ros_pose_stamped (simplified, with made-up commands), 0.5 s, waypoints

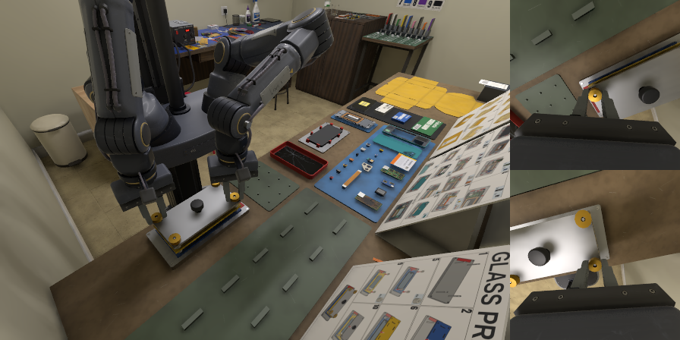R 336 -288 77, 0 0 -100, -12 -99 0, 23. L 414 -110 77, -1 0 -100, -51 -86 0, 23. Base. Camera 755 -377 533, -54 54 -65, 70 72 1
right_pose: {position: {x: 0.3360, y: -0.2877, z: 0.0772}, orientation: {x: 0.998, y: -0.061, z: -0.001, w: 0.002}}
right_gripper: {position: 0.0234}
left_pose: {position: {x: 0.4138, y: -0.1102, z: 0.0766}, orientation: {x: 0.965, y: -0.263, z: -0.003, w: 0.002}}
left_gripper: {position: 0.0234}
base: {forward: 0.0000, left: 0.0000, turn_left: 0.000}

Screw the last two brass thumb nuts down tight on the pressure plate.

right_pose: {position: {x: 0.3367, y: -0.2861, z: 0.0753}, orientation: {x: 0.997, y: -0.080, z: -0.001, w: 0.001}}
right_gripper: {position: 0.0384}
left_pose: {position: {x: 0.4152, y: -0.1094, z: 0.0762}, orientation: {x: 0.961, y: -0.277, z: -0.002, w: 0.000}}
left_gripper: {position: 0.0384}
base: {forward: 0.0001, left: 0.0000, turn_left: 0.000}
